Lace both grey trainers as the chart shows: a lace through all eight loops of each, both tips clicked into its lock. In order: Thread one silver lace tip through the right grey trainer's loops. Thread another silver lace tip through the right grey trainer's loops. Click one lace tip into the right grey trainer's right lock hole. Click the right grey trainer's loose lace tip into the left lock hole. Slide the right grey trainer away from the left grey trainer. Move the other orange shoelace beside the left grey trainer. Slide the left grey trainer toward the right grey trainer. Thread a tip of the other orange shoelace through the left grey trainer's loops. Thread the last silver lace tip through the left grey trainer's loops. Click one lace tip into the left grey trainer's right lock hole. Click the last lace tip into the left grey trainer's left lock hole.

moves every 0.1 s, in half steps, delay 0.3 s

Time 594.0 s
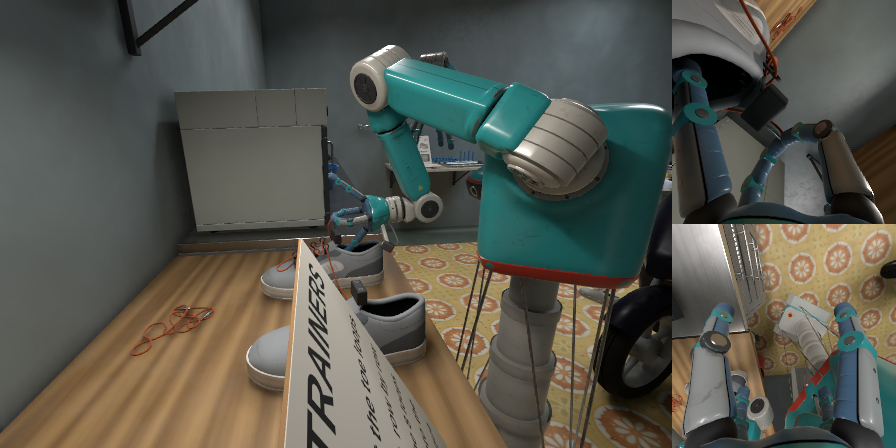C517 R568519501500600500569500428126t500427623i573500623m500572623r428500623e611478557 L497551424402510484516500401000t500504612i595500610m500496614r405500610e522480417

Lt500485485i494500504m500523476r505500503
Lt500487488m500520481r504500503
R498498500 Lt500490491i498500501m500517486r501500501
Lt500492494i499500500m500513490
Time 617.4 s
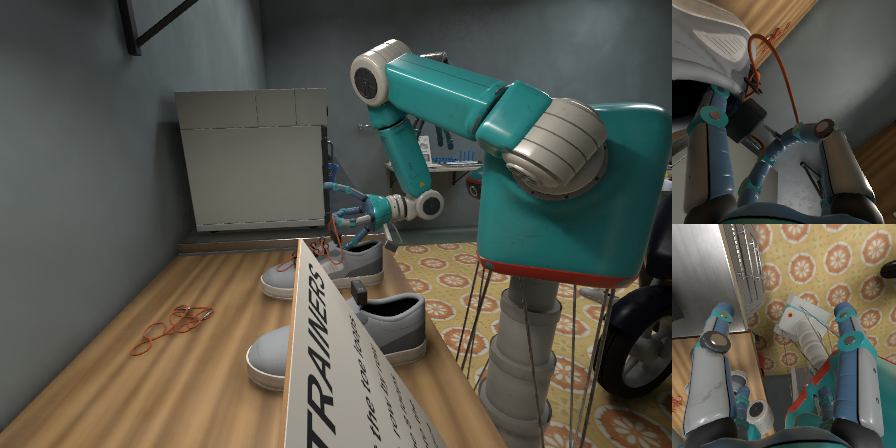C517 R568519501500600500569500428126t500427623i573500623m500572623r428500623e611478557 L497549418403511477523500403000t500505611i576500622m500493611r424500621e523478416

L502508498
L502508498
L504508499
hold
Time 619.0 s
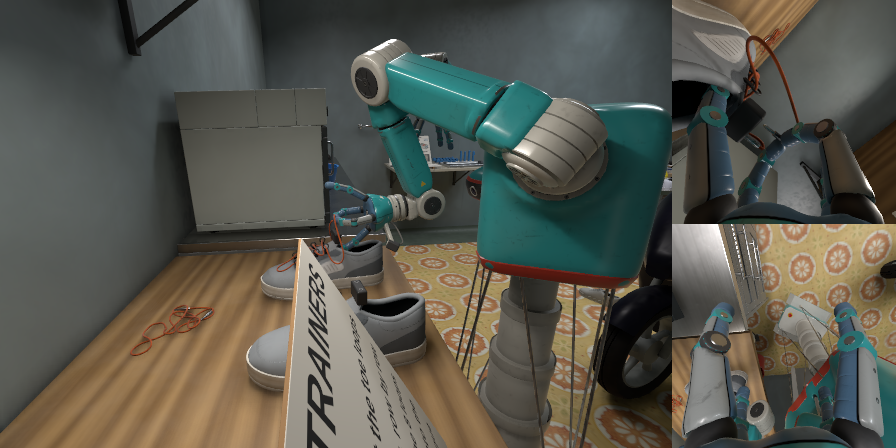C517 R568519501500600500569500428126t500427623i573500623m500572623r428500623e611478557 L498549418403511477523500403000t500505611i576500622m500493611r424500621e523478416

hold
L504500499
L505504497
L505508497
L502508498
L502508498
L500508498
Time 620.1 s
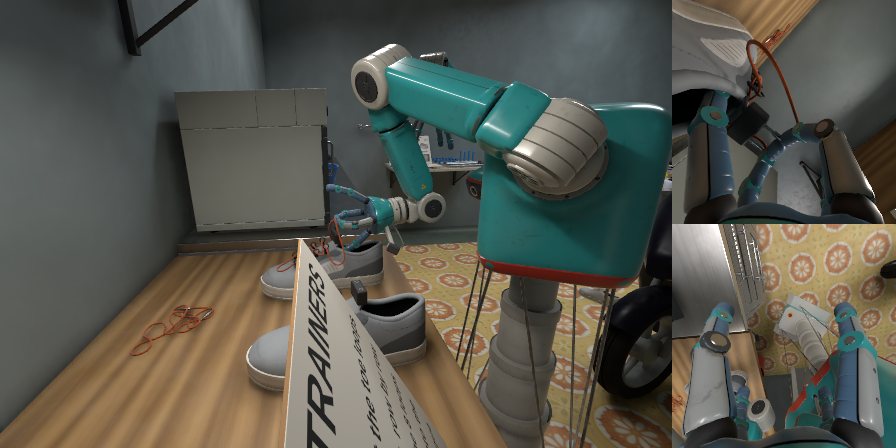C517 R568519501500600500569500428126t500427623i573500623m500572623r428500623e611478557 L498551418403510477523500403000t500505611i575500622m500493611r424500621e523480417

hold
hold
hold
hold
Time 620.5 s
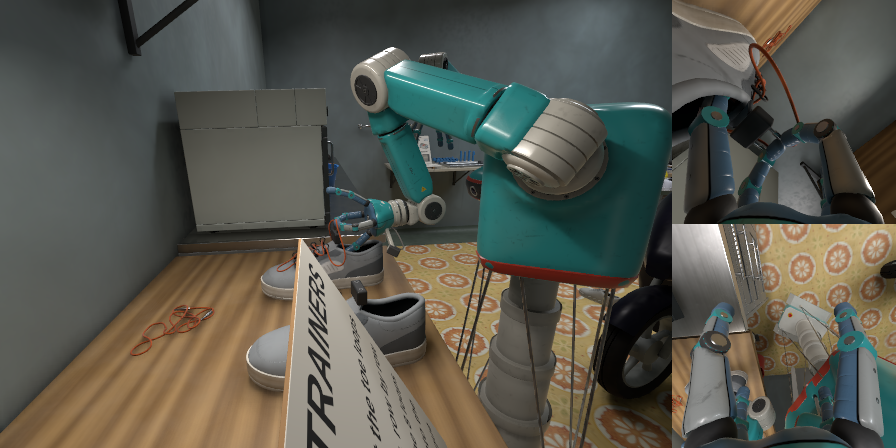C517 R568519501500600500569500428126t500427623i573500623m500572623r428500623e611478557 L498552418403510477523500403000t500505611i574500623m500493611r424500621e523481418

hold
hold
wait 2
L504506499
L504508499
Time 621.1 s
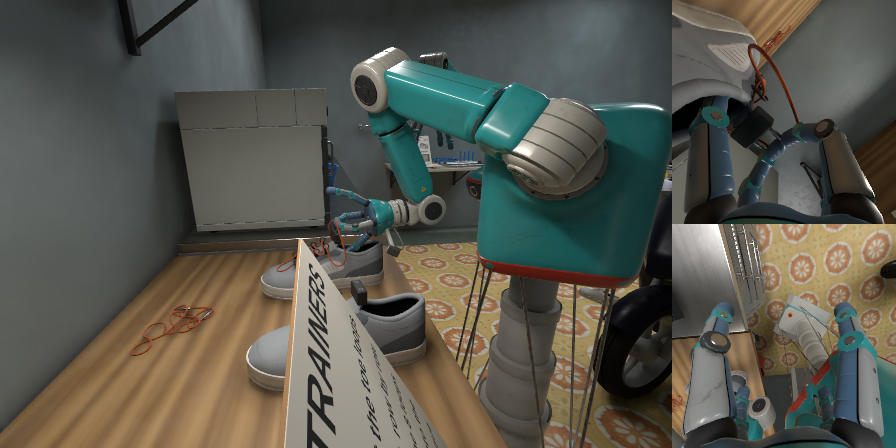C517 R568519501500600500569500428126t500427623i573500623m500572623r428500623e611478557 L498552418403510477523500403000t500505611i574500623m500493611r424500621e523481418

L504514499
L504516499
L502520498
L502522498
hold
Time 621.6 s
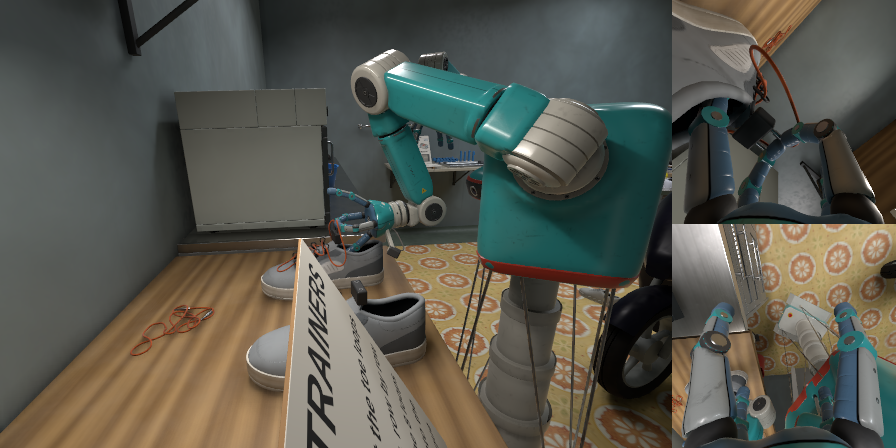C517 R568519501500600500569500428126t500427623i573500623m500572623r428500623e611478557 L499553418403509477523501403000t500505611i574500623m500493611r424500621e523482419

hold
hold
hold
hold
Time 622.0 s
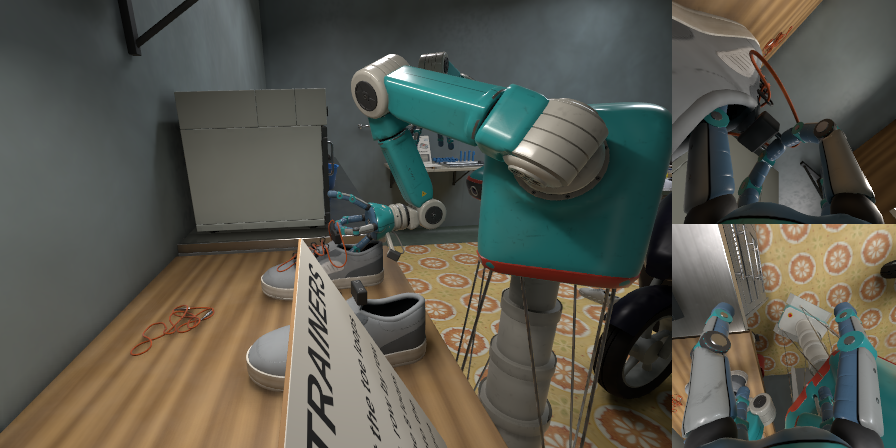C517 R568519501500600500569500428126t500427623i573500623m500572623r428500623e611478557 L499554418403509477523501403000t500505611i575500622m500493611r424500621e523483419

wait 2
L502504498
L502496498
L502494498
hold
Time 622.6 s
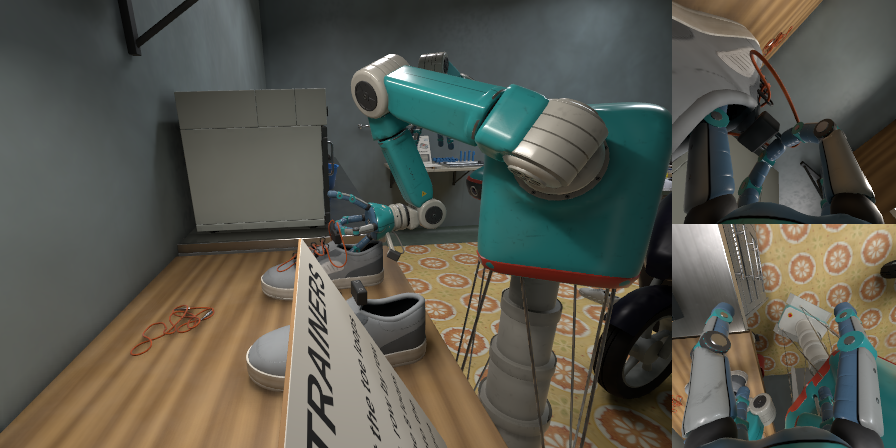C517 R568519501500600500569500428126t500427623i573500623m500572623r428500623e611478557 L499554418403509477523501403000t500505611i575500622m500493611r424500621e523483419

hold
hold
hold
hold
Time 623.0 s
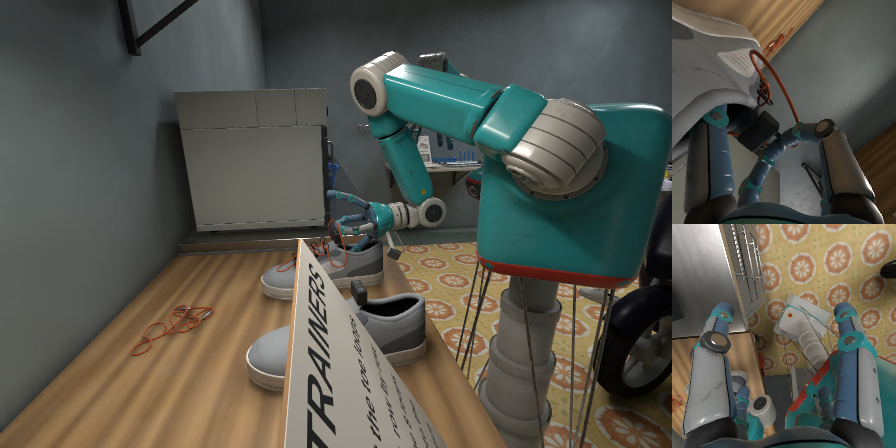C517 R567519501500600500569500428126t500427623i573500623m500572623r428500623e611478557 L499554418403510477523500403000t500505611i575500622m500493611r424500621e523482419

L502500498
L502502498t500483483m500525474
L500502500t500488488i504500498m500519481r495500498
Lt500499495i513500493m500506493r488500493
Lt500506499i514500492m500495499r482500488
Lt500507500i517500488m500493500r485500489
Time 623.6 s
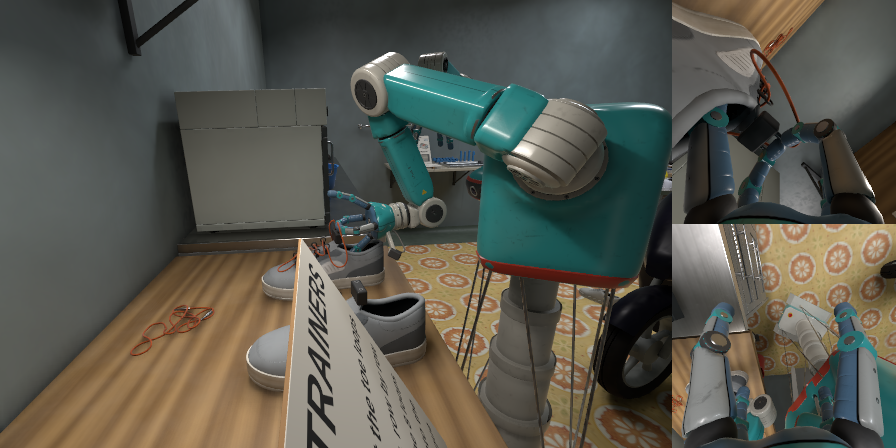C517 R568519501500600500569500428126t500427623i573500623m500572623r428500623e611478557 L499554418403510477523500403000t500505611i575500622m500493611r424500621e523483419

Lt500507501i512500490m500492501r491500493
Lt500503501i510500491m500492502r496500497
L500498498i507500493m500493503
Lt500499500i506500495e495504497
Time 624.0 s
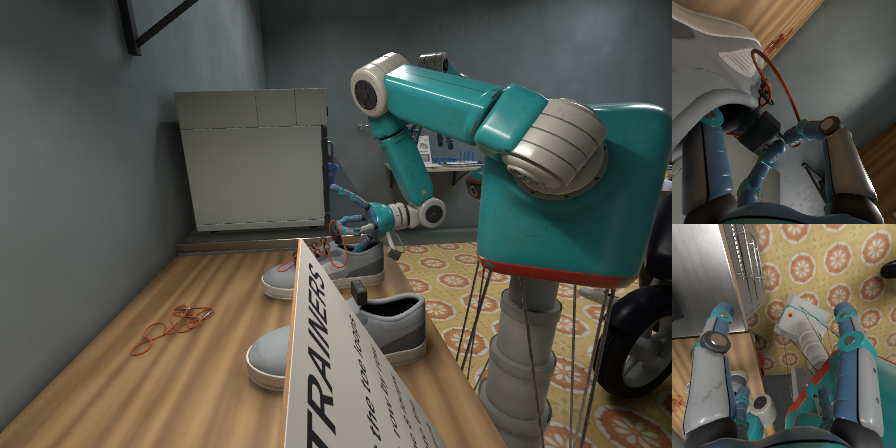C517 R568519501500600500569500428126t500427623i573500623m500572623r428500623e611478557 L499554418403510477523500403007t500512611i591500613m500491609r407500611e523483419

L506496499i505500495m500494504e491506494
L512490503i504500496e493504494
L520478504i502500498e499492496
L525466505m500501500
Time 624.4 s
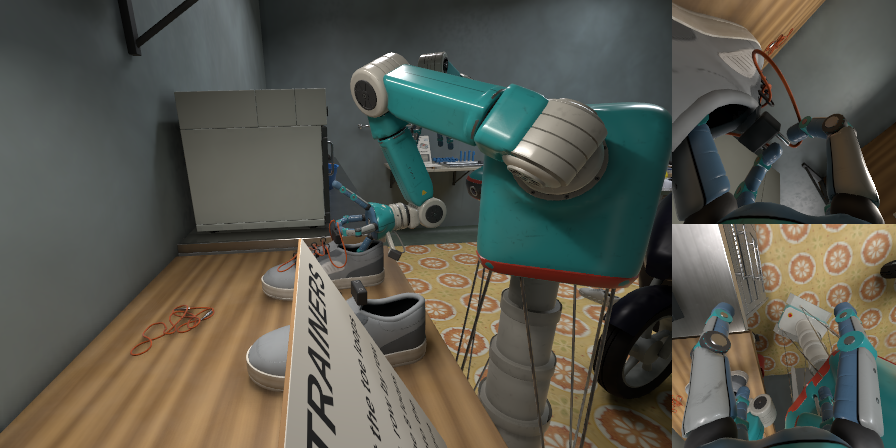C517 R568519501500600500569500428126t500427623i573500623m500572623r428500623e611478557 L499554418403510477523500403013t500513611i599500605m500487610r404500609e522483418

L527454506i499500501m500504499
L524450503i495500505
L516460501i495500505m500503499
L510474502i496500504
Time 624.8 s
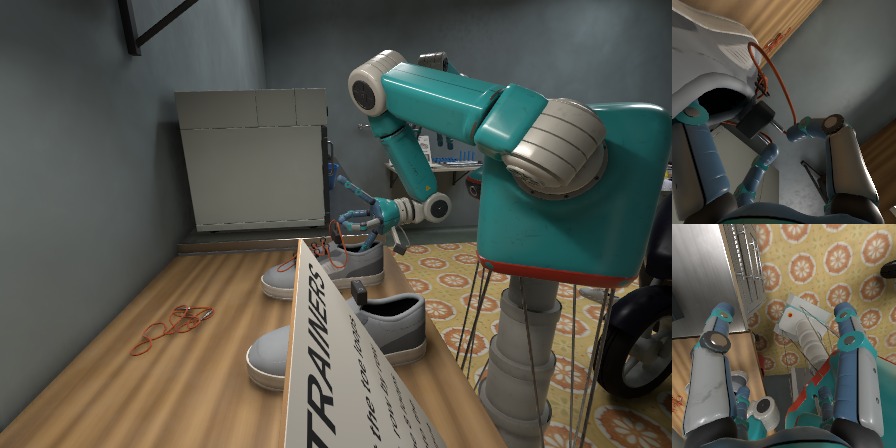C517 R567519501500600500569500428126t500427623i573500623m500572623r428500623e611478557 L502551419403511477523500403017t500513611i602500603m500483613r404500609e522481418

L504486501
hold
hold
L502498498
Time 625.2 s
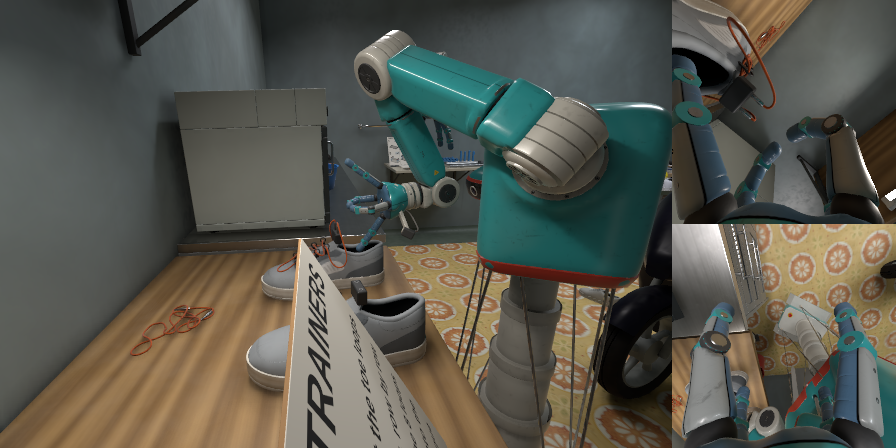C517 R568519501500600500569500428126t500427623i573500623m500572623r428500623e611478557 L506543419403511477523500403013t500513611i597500607m500487611r404500609e525475416

L502496498
L498484500505494497500e511476494
L492468500512484492500e524446483
L485456501522468484500e536418465
L481450502534450475500e527414442
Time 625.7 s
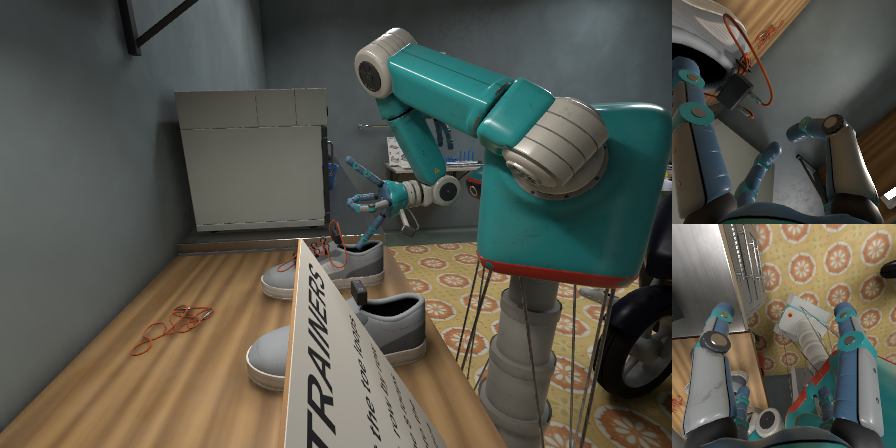C517 R567519501500600500569500428126t500427623i573500623m500572623r428500623e611478557 L506541419404512475525501403013t500513611i596500608m500487611r404500609e526472415

L478458508546436465500e492440423
L476472509554428460500
L472482508556424459500
L472484508554424460500
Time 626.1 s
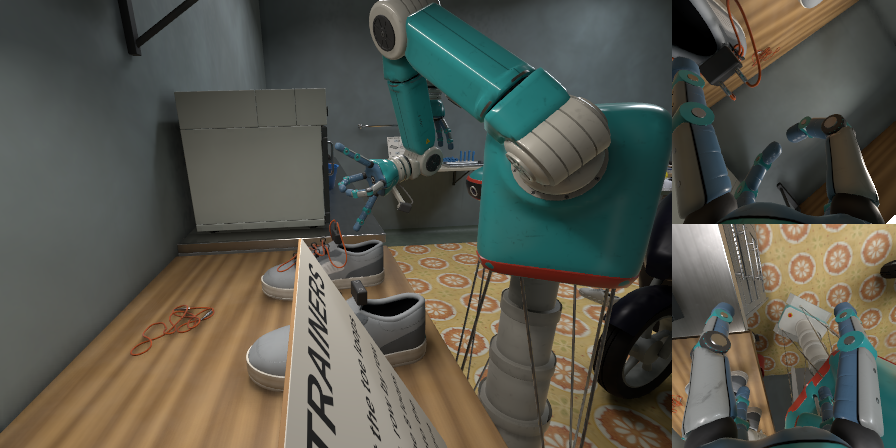C517 R568519501500600500569500428126t500427623i573500623m500572623r428500623e611478557 L503533419416531455551513415013t500513611i596500608m500487611r404500609e531459408

L472484506554422460500
R500498498 L469486500553424464500t500502500m500498500e454522429
R492500488498500502500 L455494488546426475500e463522433
R482504478497498503500 L438500476539428490500e468522438
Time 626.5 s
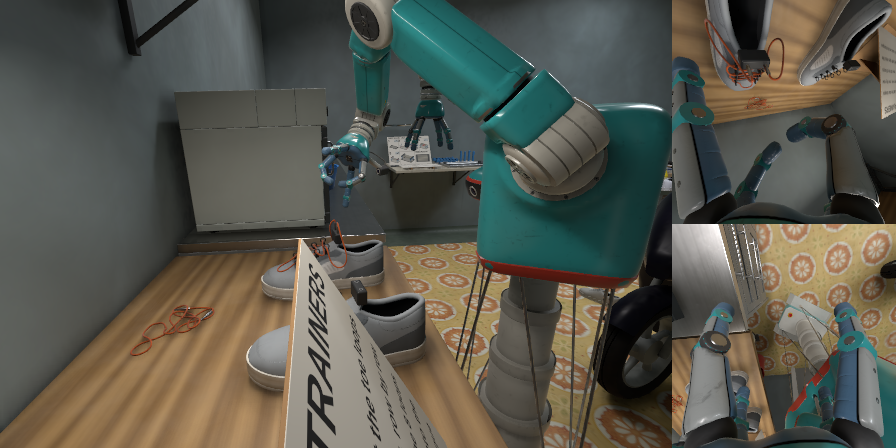C517 R567519501500600500569500428126t500427623i573500623m500572623r428500623e611478557 L498531422464573441592516464013t500513611i596500608m500487611r404500609e520457391

R466510460495496505500 L420508462528428504500
R449516440492494507500e440502475 L408514454520428512500
R438520427490494510500e431504467 L405518449515428516500
R434522425489494512500e430510464 L403518448515428517500
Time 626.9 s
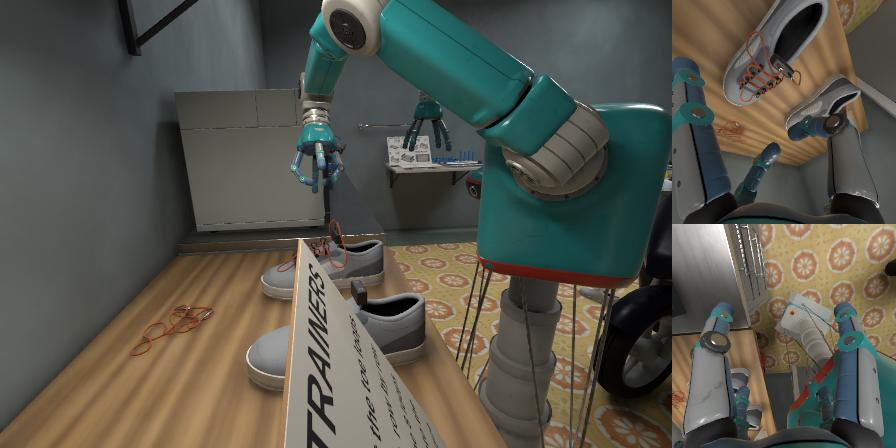C517 R565520497498600498570500429126t500427623i573500623m500572623r428500623e609478556 L488530419504592461598505521016t500515611i596500608m500485611r404500609e512462377

R434522425488492510500e429516460 L405516449514430519500
R434522425488492510500e433518459 L405518449514430519500
R436520425489494512500 L405518449514430519500
R436520427489494512500 L405518449515430517500e477546483
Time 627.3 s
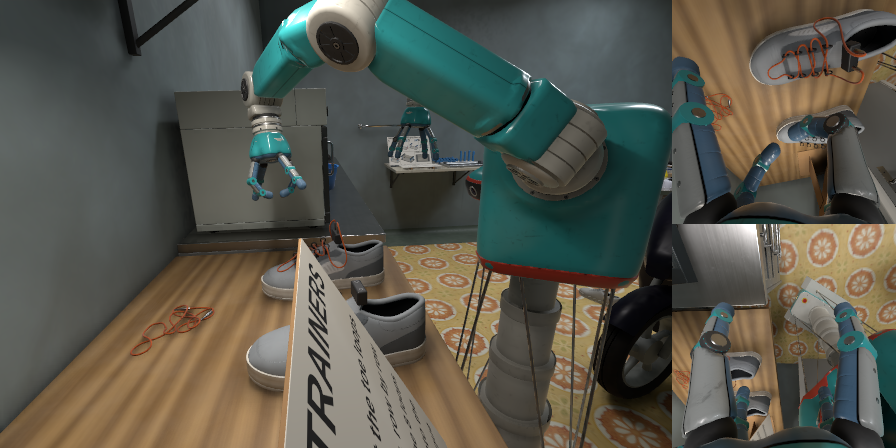C517 R551525482492599491573500432126t500427623i573500623m500572623r428500623e594479549 L467535409511597477572509569017t500515611i596500608m500485611r404500609e507468368

R436522427489494512500 L407518449515430517500e476552487
R434522425489494512500 L414526453513434517500
R435522423487492512500 L434544465509450514500
R434522425488492510500 L458566479506470510500
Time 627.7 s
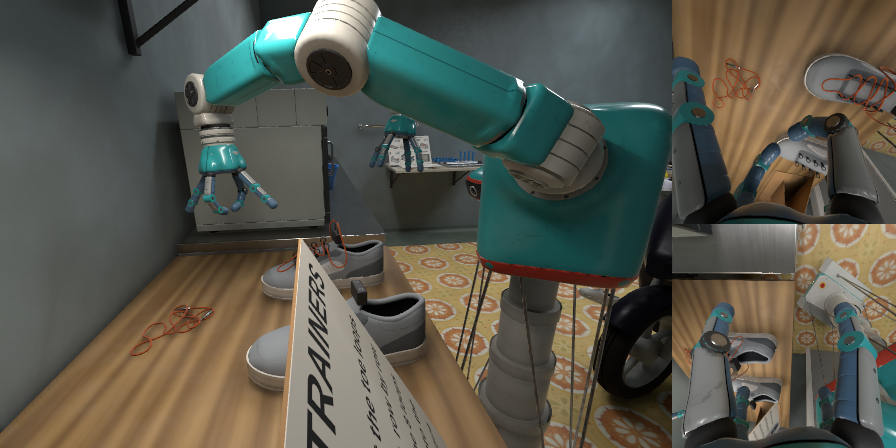C517 R534530464484597481577500436126t500427623i573500623m500572623r428500623e578484537 L444540398506600494519505598017t500515611i596500608m500485611r404500609e501479363

R436524427490494510500e457524442 L482586490503486505500
R438528427490494510500e463524443 L495598497
R448538436492496509500 L502602498
R460548450494498507500 L504596501
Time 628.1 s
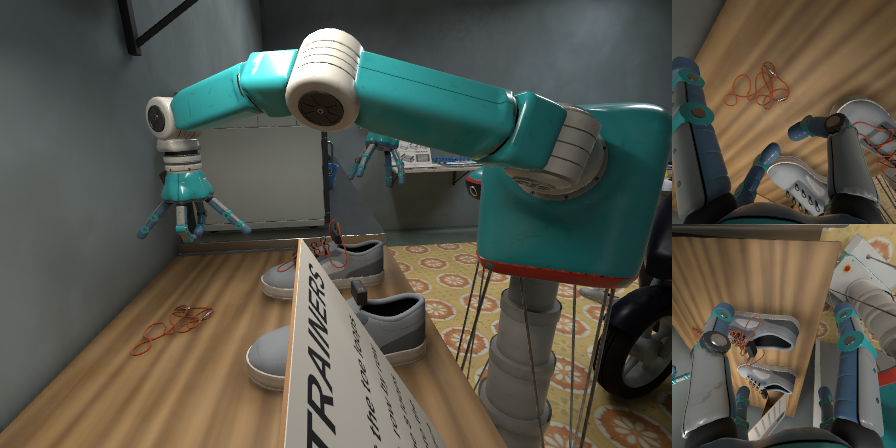C517 R520536448479594472580500440126t500427623i573500623m500572623r428500623e567490525 L433554392500600500492500600017t500515611i596500608m500485611r404500609e498489363

R476542468 L502572500
R489530483 L502544500
R497514493 L504520501
hold
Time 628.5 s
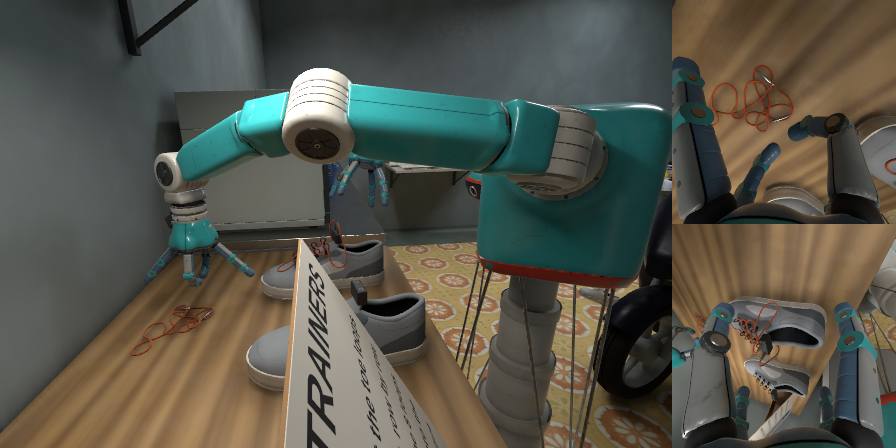C517 R510545437476592468582501442126t500427623i573500623m500572623r428500623e561497515 L433574392500600500492500600017t500515611i596500608m500485611r404500609e496499364

hold
hold
R512508492 L499504504500512500500t500498499m500503498
R522522484t500504500i495500500m500495500r504500500 L496516511500528500500t500496498i497500503m500506496r501500501
R530544474t500505500r505500500 L494530519500546500500t500499500i499500500m500502499r500500499
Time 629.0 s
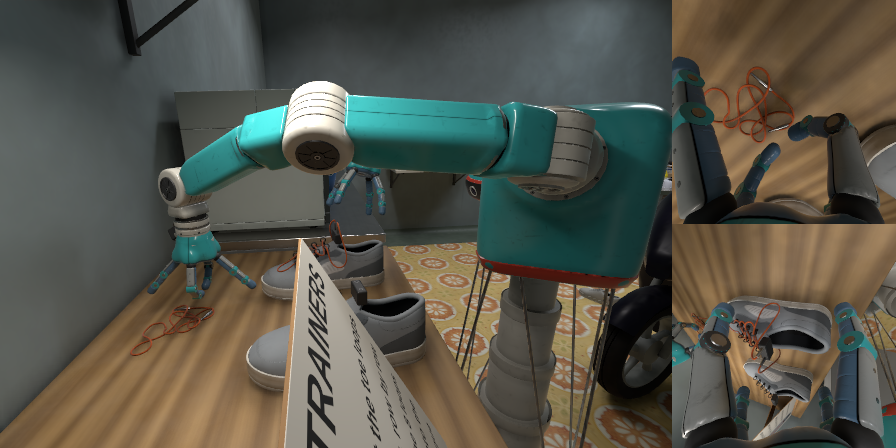C517 R510547436475591468582502442126t500427623i573500623m500572623r428500623e561498515 L433577393500600500492500600017t500515611i596500608m500485611r404500609e495501364

R530562466m500496500 L493540525500556500500t500497499i497500502m500504498r501500501
R516570465t500502500i496500501m500495501r504500501 L494542519500546500500t500501501i501500499m500498502r499500499
R498568471t500511502i483500503m500482503r517500503 L498536510500528500500r497500498
R487566475t500501501i496500501m500496501r504500501e490534469 L499522504500512500500i506500495r498500498
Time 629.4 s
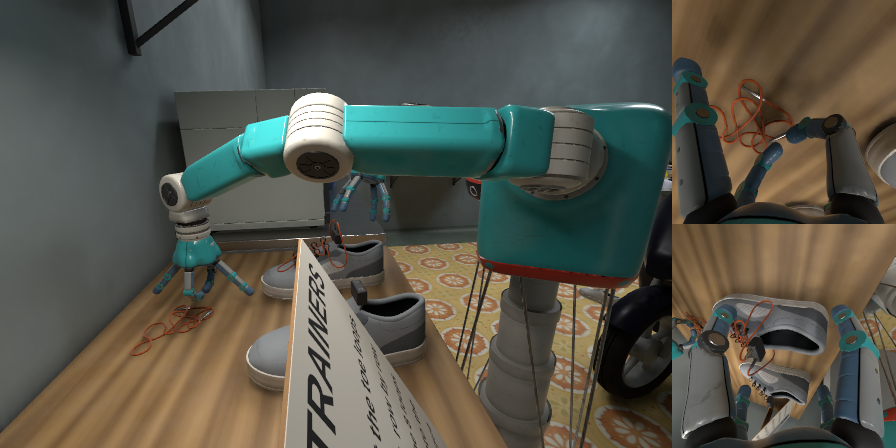C517 R514555432475591468582502442122t500432624i568500624m500568623r432500624e560502513 L431582396500600500517500599011t500512610i595500610m500489609r405500610e495508369

R485562476t500508501i487500501m500488501r513500501 L500512502i503500497
R489544483t500495498i508500497m500509498r492500497 L502504500
R494528489t500499498i504500498m500503498r496500498 L502502498500500500500
R497512493t500502498i507500498m500502498r493500498
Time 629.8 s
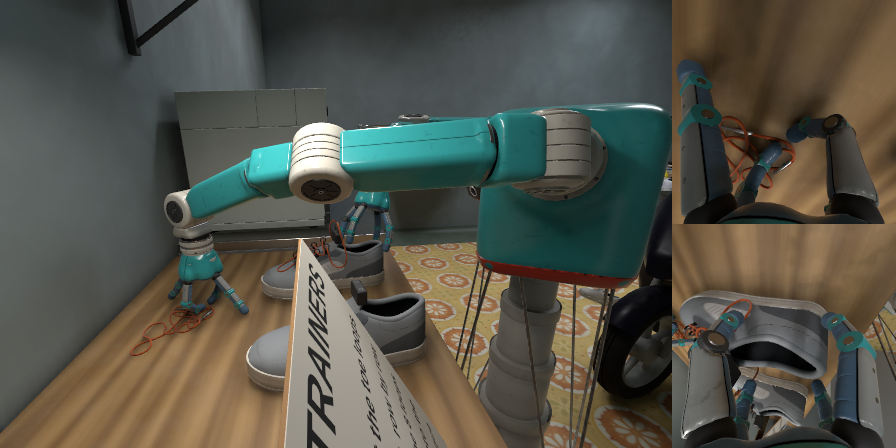C517 R513570426476591468582501442107t500437625i559500626m500558625r441500626e557510506 L430589398500600500535500594012t500513610i596500609m500487611r404500609e495515373

Rt500507500m500499499 Lt500501502m500499501
R500498500t500507500m500497499
Rt500501500m500496500 Lm500499502
Rt500499500m500496500
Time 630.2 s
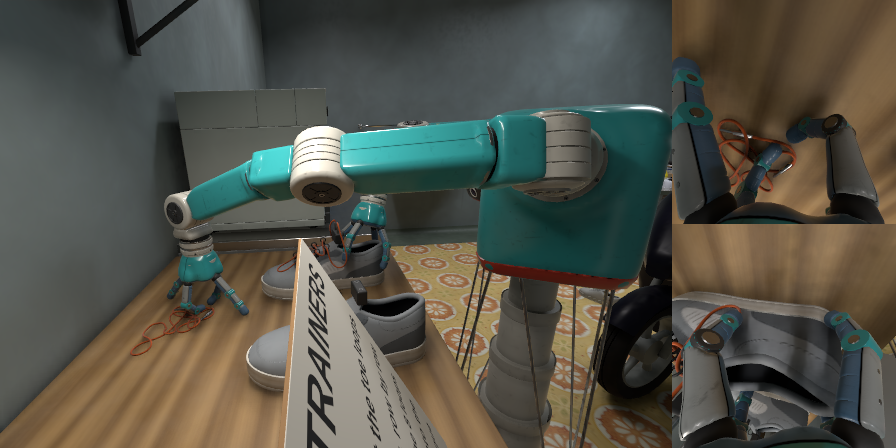C517 R512575424475591468582502442107t500439623i563500624m500559624r438500624e557513504 L430589398500600500535500594012t500513610i596500608m500487610r404500608e495515373

Rm500495500
Rt500499500m500495500 Lt500502503
Rm500495500
Rm500495500
Rm500495500 Lt500503502
Rm500495500 Lm500498501
Rt500513501i482500502m500483499r518500502
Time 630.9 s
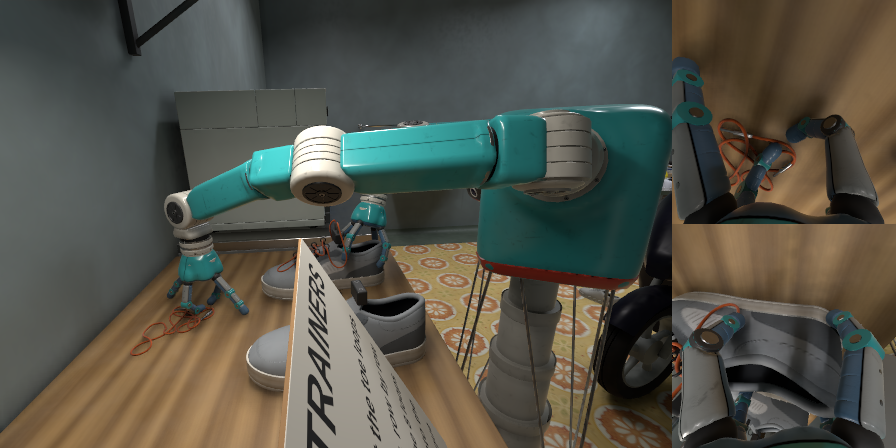C517 R512575424475591468582502442098t500439623i564500623m500551623r437500623e557513504 L430589398500600500535500594012t500512611i596500608m500487611r404500608e495515373

Rt500527499i462500499m500465492r538500499 L502504498
Rt500537495i447500491m500453483r551500490
Rr545500489 Lt500503503m500498502
Lt500504503
hold
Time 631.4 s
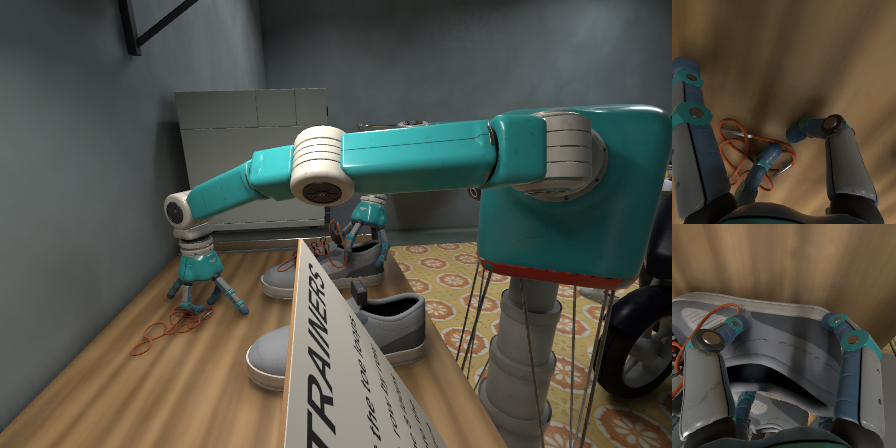C517 R512575424475591468581502442090t500443624i558500624m500547623r447500625e557513504 L430589398500600500535500594012t500512611i596500608m500487611r404500608e495515373

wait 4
R498496498 Lt500497501m500504501
R498490500 L502502498t500496500m500505500
R500484508 Lt500495500m500505500
R502476521 Lt500495500m500505500
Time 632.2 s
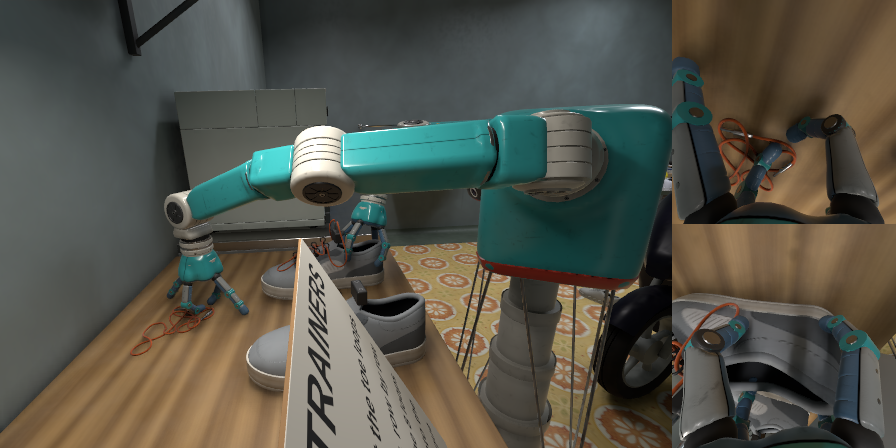C517 R512575424476592469581502442088t500444623i556500624m500546623r448500625e557512504 L430589398500600500535500594012t500513611i596500608m500487611r404500608e495515373

R505478542 Lt500496501m500504501
R509484561 Lt500496501m500504501
R510492578500502502500 Lt500496501m500505502
R509494584 Lt500495500m500506502
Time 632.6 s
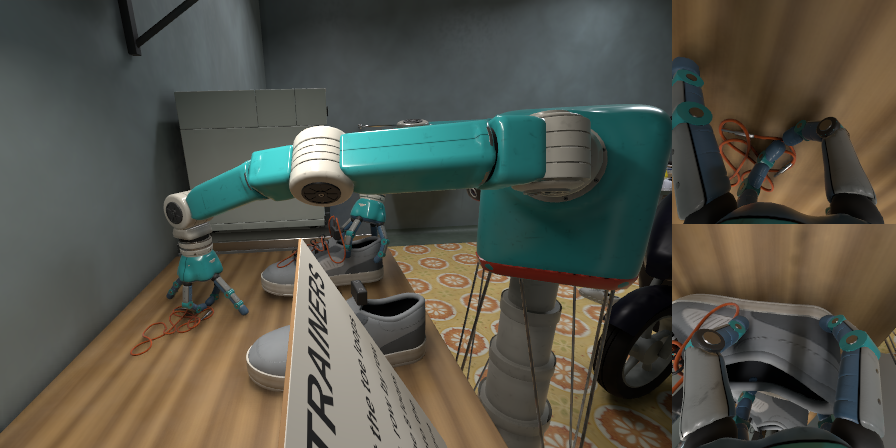C517 R512572427476592468582501442088t500444623i556500624m500546623r448500625e558511509 L430589398500600500535500594000t500506610i596500608m500494611r404500608e495515373

R508496586500502502500e533492575 L502500498t500495496i499500501m500507495
R509496582500502502500e533492564 L504500499t500487489i497500503m500518484r504500504
R507500573500502502500e531498556 L508494500t500481481i495500504m500526472r505500504
R508504559500502502500i451500490e529504545 L513486499t500480480i495500504m500527470r505500504e499470485
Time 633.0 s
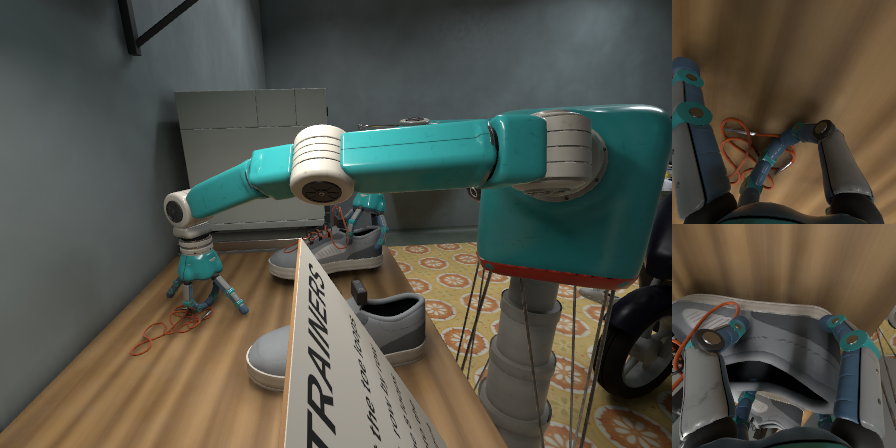C517 R514571441475592468581501441088t500444623i557500624m500546623r448500625e562510520 L430588398500600500535500594000t500505613i596500608m500495613r404500608e495514372

R508512539e518510529 L519484498i495500504r505500504e500464480
R502508519 L520478502t500480479i495500504r505500504
R503516505500500502500 L516492499i494500504r506500504
R500510500500500502500t500526499i462500496m501465490r534500495 Li494500504r506500504
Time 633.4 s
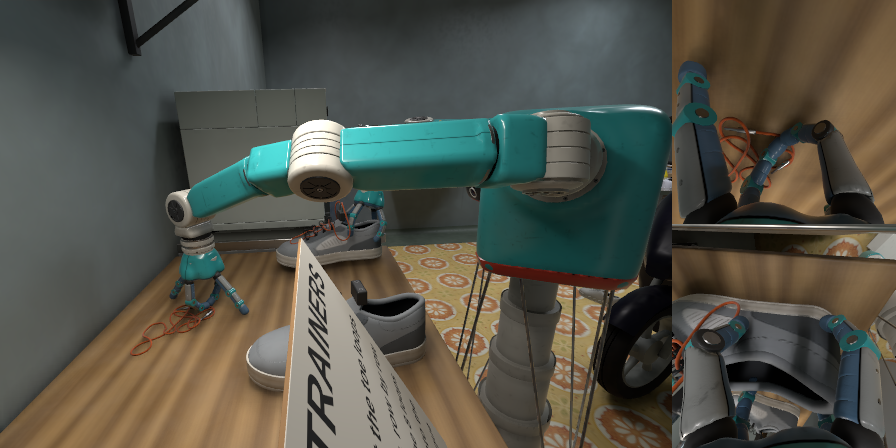C517 R516573457475592469580501440088t500444623i557500624m500546623r448500625e569510533 L432588398500600500535500594000t500504613i592500612m500495613r408500612e495512371

Rt500509501i487500501m500487499r512500500 Li494500504r506500504
Rt500499500i501500500m500501500r499500500 Li494500503r506500503
Rt500498499i502500500m500502500r498500500 Li495500503
Rt500497500i502500501m500502500r498500501 L502496500i496500502
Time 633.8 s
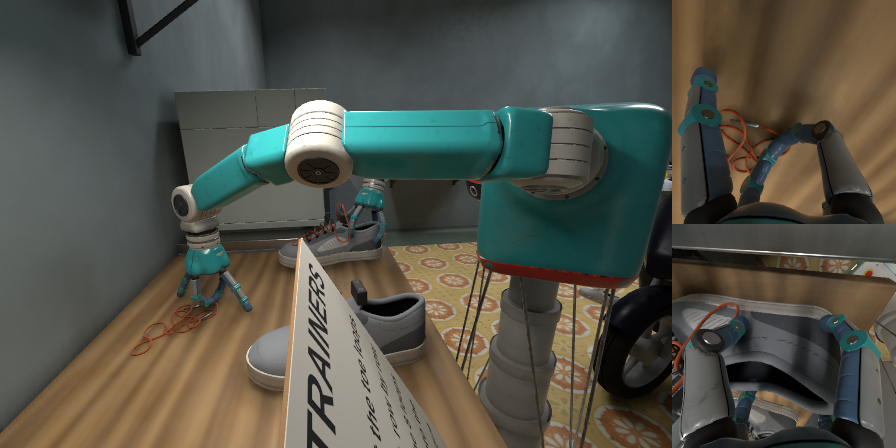C517 R516575460475592469580501440088t500444623i557500624m500546623r448500625e570511534 L434586398500600500535500594000t500504613i586500617m500495613r415500617e495507368

Rt500497500i503500501m500503500r497500501 Li496500502r504500502
Rt500490499i513500500m500519499r486500499 Lr504500502
Rt500492500i516500499m500522499r483500498
Rt500496500i510500498m500515499r487500497 Li498500501
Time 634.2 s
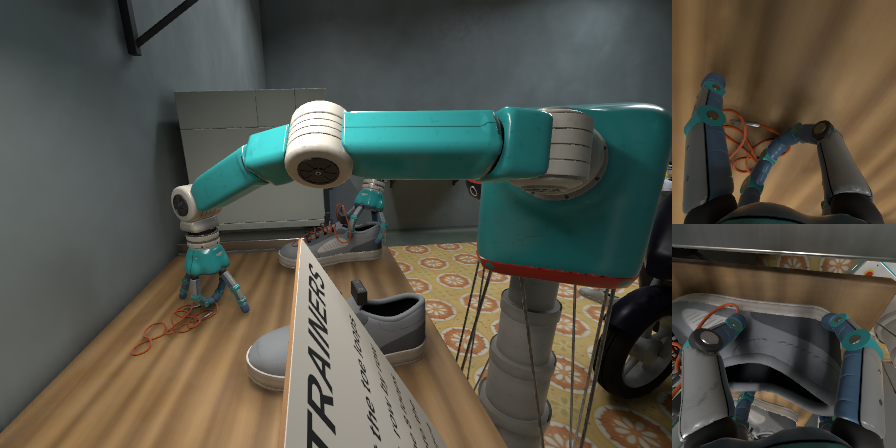C517 R516575459475591469580502440096t500440623i559500624m500550624r444500625e570511534 L434585398500600500535500594000t500504613i579500620m500495613r421500620e495506368

Ri499500499m500503499r498500498
Ri494500500m500498500r504500499
Ri494500500r504500500
Rr502500500
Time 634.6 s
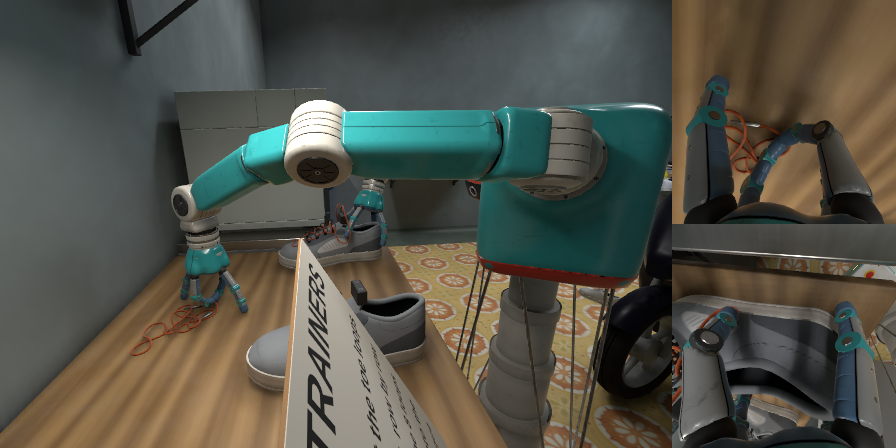C517 R515576460474591468580502440123t500432623i575500623m500569623r429500624e570512534 L434586398500600500535500594000t500504613i577500622m500495613r424500622e495506368

hold
R502494498
R507482504
R512464511
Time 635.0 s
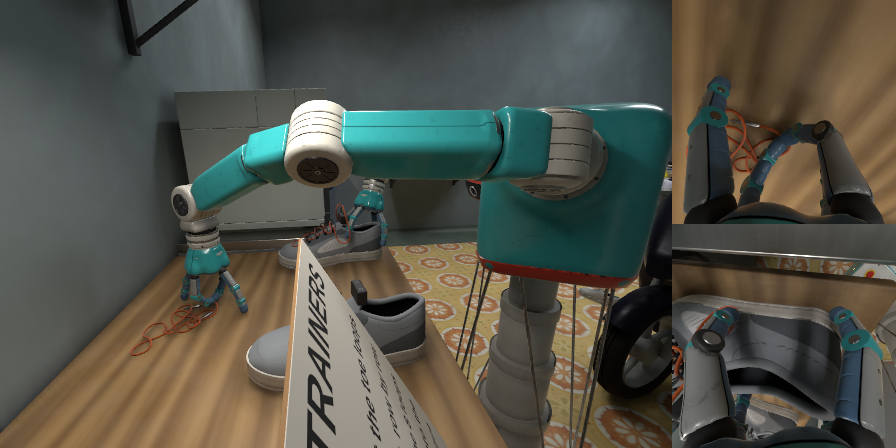C517 R515576460474591468580502440121t500433623i567500623m500567623r433500623e570512534 L434585398500600500535500594000t500504613i576500622m500495613r424500622e495506368

R518438520
R525414526t500495500i505500500m500504500r495500500
R529402525t500494500i506500500m500506500r494500500
R533398517e530438523
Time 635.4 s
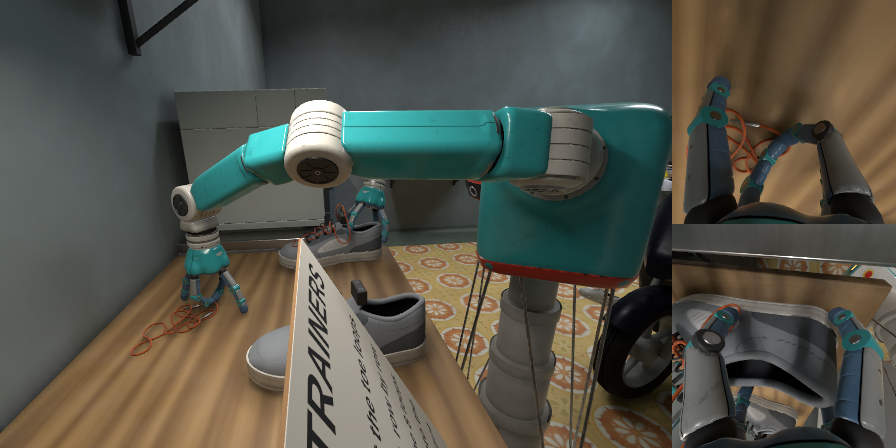C517 R516572461474591468580502440121t500433623i567500623m500567623r433500623e571510536 L434586398500600500535500594000t500504613i576500622m500495613r424500622e495506368

R536396502e524436511
R540394486e518438502
R540400478e513442495
R538408477
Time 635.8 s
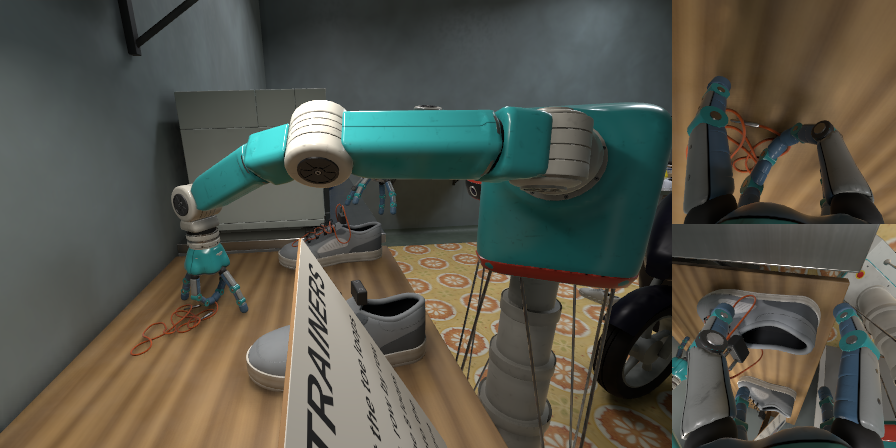C517 R522553466474591468580502440126t500427623i573500623m500573623r427500623e577498542 L434585398500600500535500594000t500504613i576500622m500495613r424500622e495506368

R528430484
R519456488
R510478494
hold
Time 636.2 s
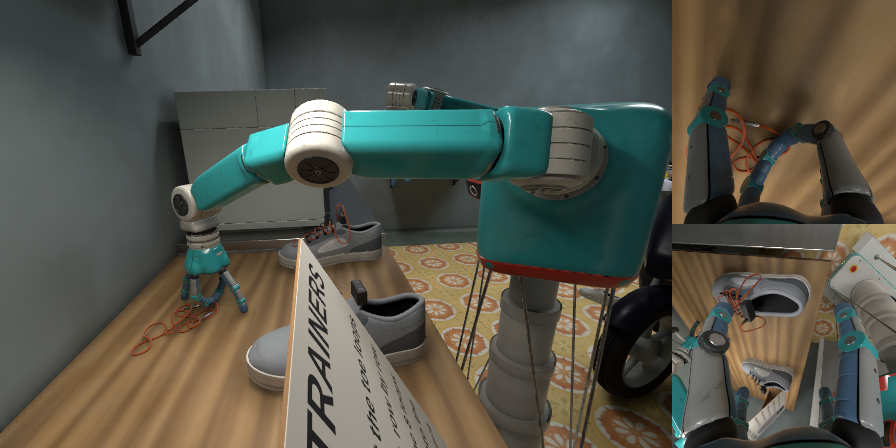C517 R531530462474591469580502440126t500427623i573500623m500573623r427500623e581484541 L434585398500600500535500594000t500504613i576500622m500495613r424500622e495506368

hold
hold
hold
hold
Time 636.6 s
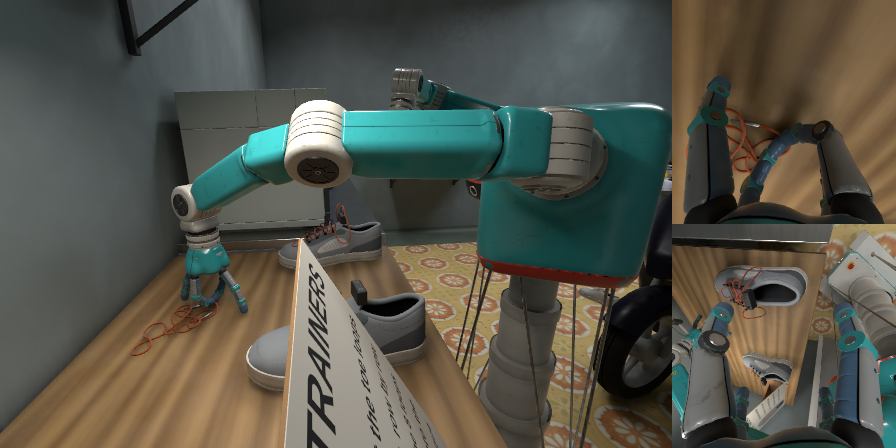C517 R532526461474591468580502440126t500427623i573500623m500573623r427500623e581483541 L434586398500600500535500594000t500504613i576500622m500495613r424500622e495506368

L508494500500496500500
L518492500500490500500
L535490501500480500500
R502496498 L545488501500470500500
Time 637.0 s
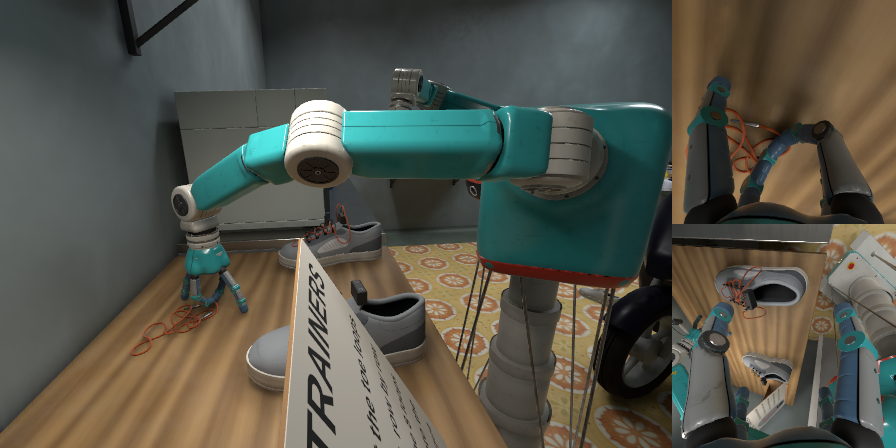C517 R532526461474591468580502440126t500427623i573500623m500573623r427500623e581483541 L434585398500600500534500594000t500504613i576500622m500495613r424500622e495506368

L547486492500458500500
L546486477500444500500
L539484459502432500500e511464447
L530482447502424502500e512480433
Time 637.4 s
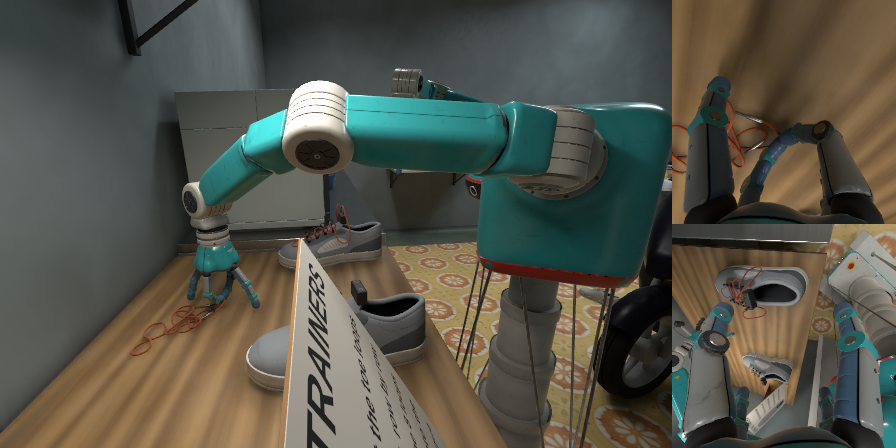C517 R532526461474591468580502440126t500427623i573500623m500573623r427500623e581483541 L440584399500600500521500598000t500504613i576500622m500495613r424500622e496499363

L519480439500418500500e516484436
L512476435500418500500e517486442
L506470434500418500500e518486447
L501468431500418500500e520490447
